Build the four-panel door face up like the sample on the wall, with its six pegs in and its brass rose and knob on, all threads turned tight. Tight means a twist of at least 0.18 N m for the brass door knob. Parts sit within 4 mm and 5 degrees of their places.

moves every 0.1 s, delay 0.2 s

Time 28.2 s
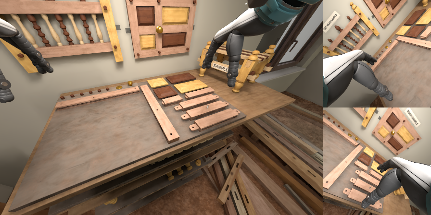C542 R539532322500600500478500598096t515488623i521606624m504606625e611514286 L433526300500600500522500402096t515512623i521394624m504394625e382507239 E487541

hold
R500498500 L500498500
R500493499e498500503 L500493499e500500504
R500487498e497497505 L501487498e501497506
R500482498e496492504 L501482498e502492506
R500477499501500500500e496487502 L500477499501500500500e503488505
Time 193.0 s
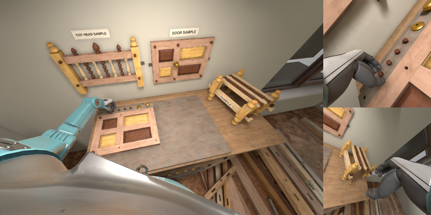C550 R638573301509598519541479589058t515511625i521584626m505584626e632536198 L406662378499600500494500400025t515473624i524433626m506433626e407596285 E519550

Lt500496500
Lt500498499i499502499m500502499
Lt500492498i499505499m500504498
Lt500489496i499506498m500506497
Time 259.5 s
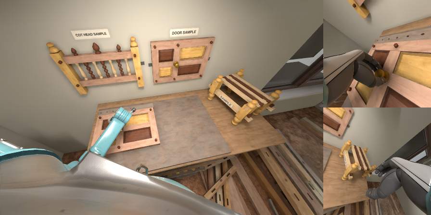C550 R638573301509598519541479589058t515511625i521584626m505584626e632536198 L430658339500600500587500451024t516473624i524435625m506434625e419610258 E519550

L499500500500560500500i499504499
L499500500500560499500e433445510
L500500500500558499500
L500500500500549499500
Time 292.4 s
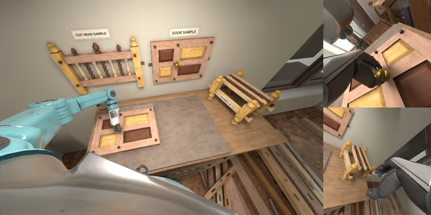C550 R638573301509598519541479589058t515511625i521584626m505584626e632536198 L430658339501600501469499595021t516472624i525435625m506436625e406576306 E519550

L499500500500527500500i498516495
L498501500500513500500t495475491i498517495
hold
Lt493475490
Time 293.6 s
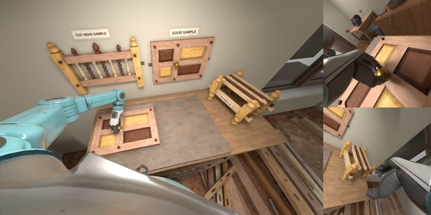C550 R638573301509598519541479589058t515511625i521584626m505584626e632536198 L430658339501600500513499599025t521473624i524432626m505436625e410576308 E519550

L500465500t497511500i500491500m501487500
L501456500t496515500i500487499m501483500
L500451500500499500500t495517500i500484499m501482500
L500450501500497500500t496518500i500483499m500482500
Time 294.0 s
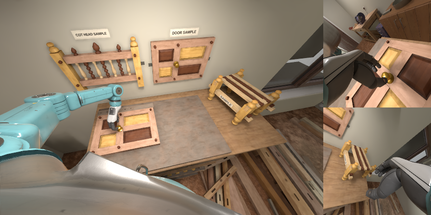C550 R638573301509598519541479589058t515511625i521584626m505584626e632536198 L430647339501600501510499599039t520480624i524425626m506427625e406571308 E519550

L501452505499489500500
L502456509497480499500
L503465513496472499500m500498500
L503475515497468499500
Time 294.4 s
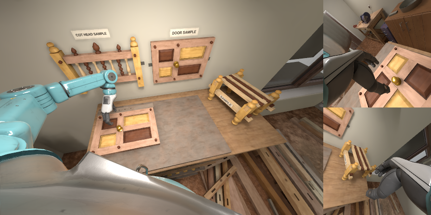C550 R638573301509598519541479589058t515511625i521584626m505584626e632536198 L430626340501600501499499600077t515499624i524407625m506407625e399563307 E519550

L503483516497467499500e498493501
L503487515497468499500e497493500
L503491515498468498500
L503493516498467498500
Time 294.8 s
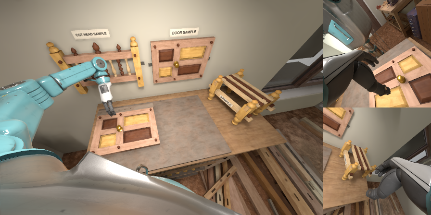C550 R638573301509598519541479589058t515511625i521584626m505584626e632536198 L431616346503600497454504589080t515501624i524406625m506406625e398559308 E519550

L503495515498467498500
L503497514498468497500
L502498514499469497500
L502499513499472498500
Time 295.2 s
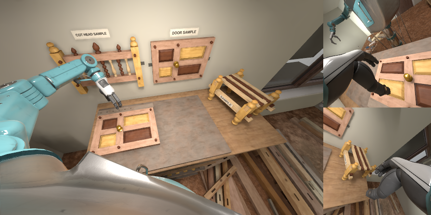C550 R638573301509598519541479589058t515511625i521584626m505584626e632536198 L433613353507600496418509557080t515501624i524406625m506406625e395558306 E519550

L502499509500479498500
L501499506500486498500
L501500503500493499500
hold
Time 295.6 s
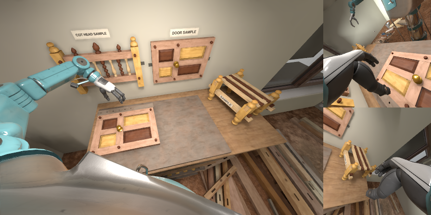C550 R638573301509598519541479589058t515511625i521584626m505584626e632536198 L434612357512599498404512524080t515501624i524406625m506406625e390558301 E519550

hold
L500500500
hold
hold
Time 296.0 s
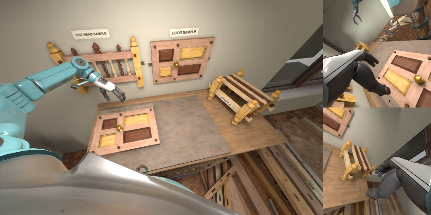C550 R638573301509598519541479589058t515511625i521584626m505584626e632536198 L434612358512599498403512520080t515501624i524406625m506406625e389557300 E519550

hold
hold
hold
hold
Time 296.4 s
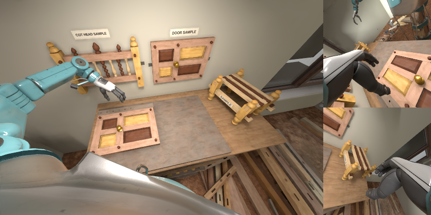C550 R638573301509598519541479589058t515511625i521584626m505584626e632536198 L434612358512599498403512520080t515501624i524406625m506406625e389557300 E519550

done
